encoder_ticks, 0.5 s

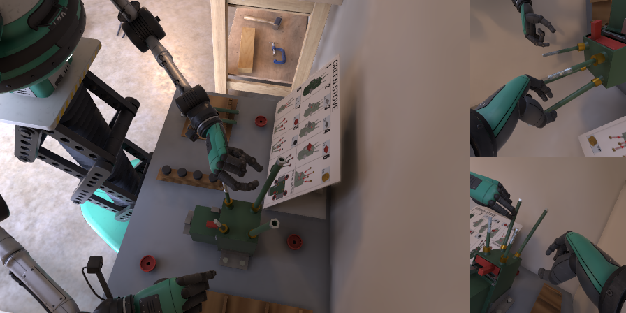R joints -12 20 29 91 109 -55 -74, 444 -367 230, 59 49 -64, 68 14 72, 20, tips 15 23 124, 15 71 125, 7 43 74, -10 40 66, -21 39 60. L joints 23 7 -51 93 7 -20 -61, 516 -155 294, 95 -17 -26, 15 98 -10, 28, tips 15 -25 124, 24 -68 125, 6 -68 125, -10 -40 66, -22 -39 60. Torso joints 375. Base. Camera 511 -445 883, -7 49 -87, 99 17 2
1908,2274,2377,3088,3291,1419,1207,20,15,23,124,15,71,125,7,43,74,-10,40,66,-21,39,60,2314,2133,1462,3105,2127,1821,1354,28,15,-25,124,24,-68,125,6,-68,125,-10,-40,66,-22,-39,60,375,0,0,2048

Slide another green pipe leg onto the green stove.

1907,2274,2378,3087,3292,1418,1205,20,15,23,124,15,71,125,6,44,74,-10,40,66,-21,39,60,2646,2450,1198,3303,2605,1728,1113,28,15,-25,124,24,-68,125,6,-68,125,-10,-41,65,-21,-39,60,375,0,0,2048
